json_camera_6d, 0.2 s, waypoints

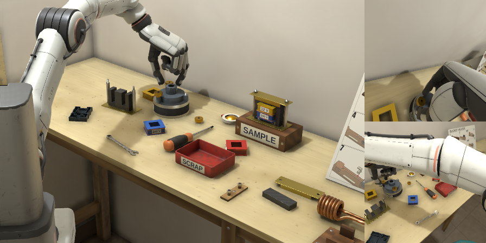R -40 -132 1912, -1 89 45, 100 5 -8, 17, tips 22 40 176, 22 95 178, 9 61 97, -13 57 86, -31 57 78. Base. Camera 799, 1 -90 -43
{"arm": {"position": [-0.040, -0.132, 1.912], "rotation": [0.098, -0.448, 0.889, 0.995, 0.050, -0.084], "gripper": 0.017, "thumb": [0.022, 0.040, 0.176], "index": [0.022, 0.095, 0.178], "middle": [0.009, 0.061, 0.097], "ring": [-0.013, 0.057, 0.086], "little": [-0.031, 0.057, 0.078]}, "base": [0.000, 0.000, 0.000]}

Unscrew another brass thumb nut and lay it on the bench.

{"arm": {"position": [-0.040, -0.129, 1.914], "rotation": [0.387, -0.404, 0.829, 0.922, 0.176, -0.345], "gripper": 0.017, "thumb": [0.022, 0.040, 0.176], "index": [0.022, 0.094, 0.178], "middle": [0.009, 0.061, 0.101], "ring": [-0.014, 0.057, 0.092], "little": [-0.029, 0.055, 0.083]}, "base": [0.000, 0.000, 0.000]}
